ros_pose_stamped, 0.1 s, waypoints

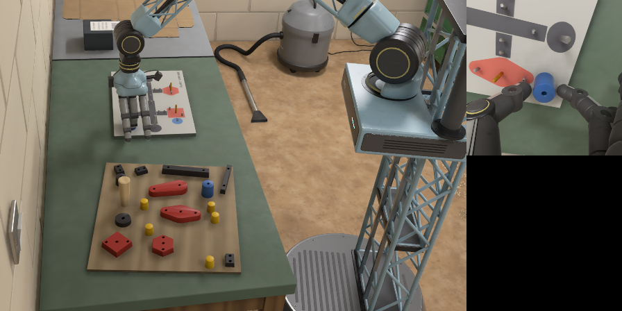R 822 -75 915, 0 0 -100, -36 93 0, 38, tips 0 -32 176, 30 111 168, 0 29 178, -30 111 167. Base. Camera 540 1535 2031, -3 -79 -61, -100 -3 9
pose: {position: {x: 0.8220, y: -0.0746, z: 0.9151}, orientation: {x: -0.185, y: 0.983, z: -0.001, w: 0.002}}
gripper: {position: 0.0378}
thumb: {thumb_x: 0.0000, thumb_y: -0.0317, thumb_z: 0.1758}
index: {index_x: 0.0303, index_y: 0.1110, index_z: 0.1676}
middle: {middle_x: 0.0000, middle_y: 0.0294, middle_z: 0.1781}
ring: {ring_x: -0.0303, ring_y: 0.1114, ring_z: 0.1675}
base: {forward: 0.0000, left: 0.0000, turn_left: 0.000}

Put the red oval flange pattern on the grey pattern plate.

gripper: {position: 0.0386}
thumb: {thumb_x: 0.0000, thumb_y: -0.0316, thumb_z: 0.1757}
index: {index_x: 0.0303, index_y: 0.1215, index_z: 0.1593}
middle: {middle_x: 0.0000, middle_y: 0.0300, middle_z: 0.1780}
ring: {ring_x: -0.0303, ring_y: 0.1219, ring_z: 0.1592}
